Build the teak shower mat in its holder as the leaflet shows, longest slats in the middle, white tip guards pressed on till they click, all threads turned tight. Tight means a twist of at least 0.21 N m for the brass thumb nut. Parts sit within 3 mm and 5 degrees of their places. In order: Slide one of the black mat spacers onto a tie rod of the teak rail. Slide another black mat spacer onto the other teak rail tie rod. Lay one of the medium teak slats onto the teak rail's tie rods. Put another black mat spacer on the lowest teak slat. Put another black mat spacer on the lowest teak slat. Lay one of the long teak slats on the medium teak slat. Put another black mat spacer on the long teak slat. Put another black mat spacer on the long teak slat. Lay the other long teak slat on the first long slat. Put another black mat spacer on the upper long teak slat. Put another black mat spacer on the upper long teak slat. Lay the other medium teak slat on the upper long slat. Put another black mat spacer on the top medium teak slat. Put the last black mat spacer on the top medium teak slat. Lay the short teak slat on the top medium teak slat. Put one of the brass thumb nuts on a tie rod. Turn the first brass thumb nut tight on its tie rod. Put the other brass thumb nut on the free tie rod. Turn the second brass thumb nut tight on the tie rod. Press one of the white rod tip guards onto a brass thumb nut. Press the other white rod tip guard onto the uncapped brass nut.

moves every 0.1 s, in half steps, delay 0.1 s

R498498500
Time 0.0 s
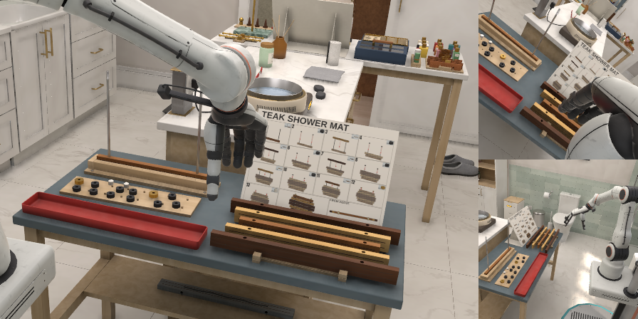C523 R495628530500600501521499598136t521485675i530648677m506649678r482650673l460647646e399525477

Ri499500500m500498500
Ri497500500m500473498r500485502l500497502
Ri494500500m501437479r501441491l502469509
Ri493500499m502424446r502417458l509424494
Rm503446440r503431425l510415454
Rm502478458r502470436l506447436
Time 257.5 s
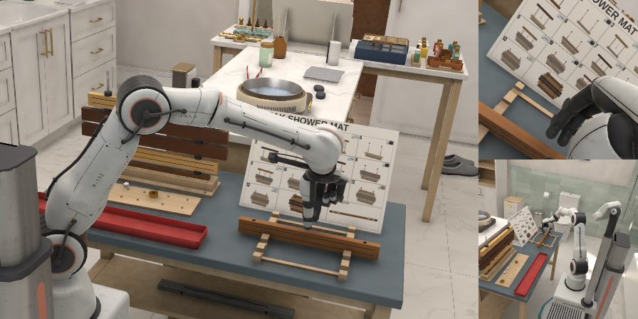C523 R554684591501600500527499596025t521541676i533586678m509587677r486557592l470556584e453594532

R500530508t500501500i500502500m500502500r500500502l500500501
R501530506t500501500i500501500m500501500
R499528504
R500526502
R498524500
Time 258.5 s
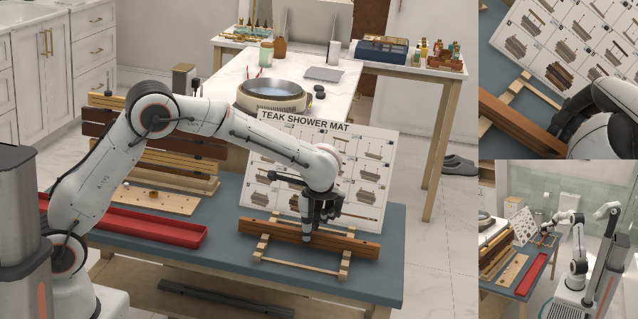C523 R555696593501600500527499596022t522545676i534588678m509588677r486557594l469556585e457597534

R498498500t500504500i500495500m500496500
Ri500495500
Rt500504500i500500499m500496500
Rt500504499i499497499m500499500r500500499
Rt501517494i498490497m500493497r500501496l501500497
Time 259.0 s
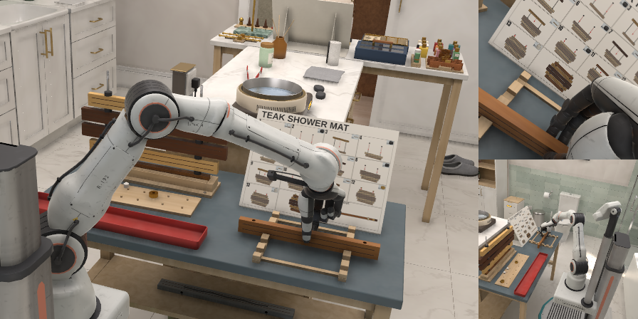C523 R555696593501600500528499596016t522548677i534585678m509585678r486557594l469556585e457597534

Rt503529489i497484495m499487494r500500496l501501496
Rt504533486i497482493m499484492r500500496
Rt504532487i497482493r500500496l501501496
Rr500500496
Rm499484493r500501496l501501497
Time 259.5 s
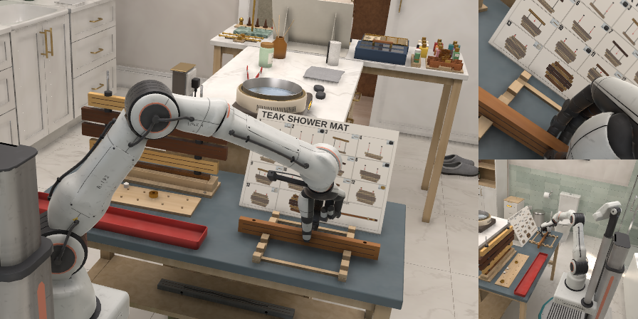C523 R555696593501600500528499596012t522551676i533584678m509584677r486557588l470557579e457597534

Rr500501496l500501497
hold
Rr499501496l500501497
hold
Rr499501497l500501497
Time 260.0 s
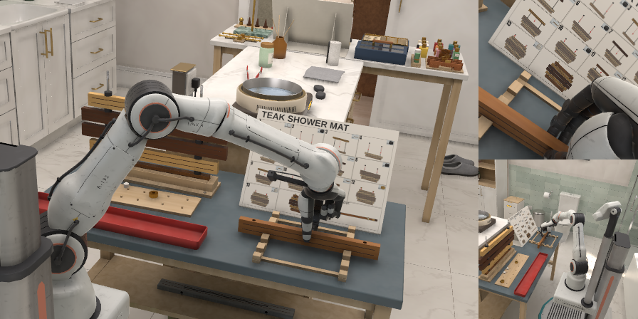C523 R555696593501600500527499596012t522551676i533584678m509584677r486558582l469558575e457597534

R498496498
Rr500502498
hold
hold
R498482500
R498468500
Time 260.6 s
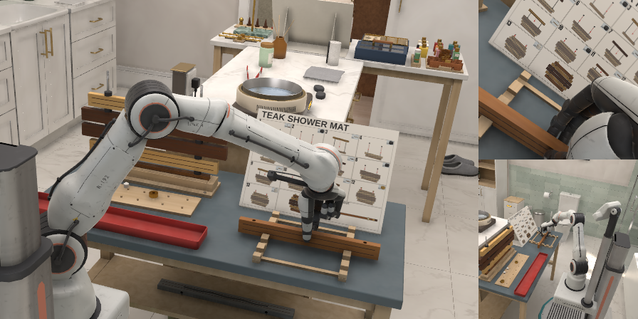C523 R555696593501600500527499596012t522551676i533584678m509584677r486560579l469559572e457597534

R498454500
R496448499
R491432504
R479420510
R458424526
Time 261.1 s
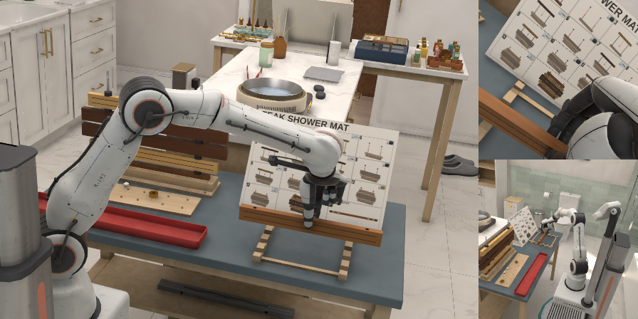C523 R554684593501600501527499596012t522551676i533584678m509584677r486560579l469559572e453595533

R436434539
R422442549
R417446552
R415450551
R415450551
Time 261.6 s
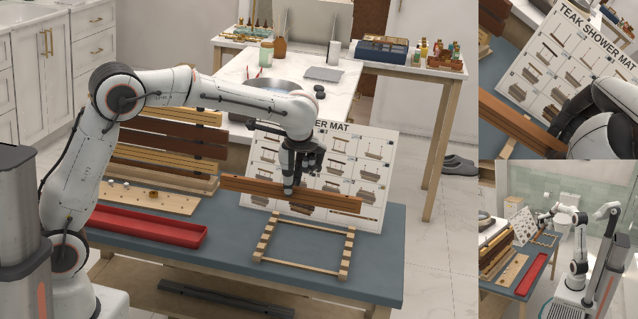C523 R538667604502600501528499596012t522551676i533584678m509584677r486560579l469559572e438588533

R417448552
R418448550
R415450551
R417448552
R417448552
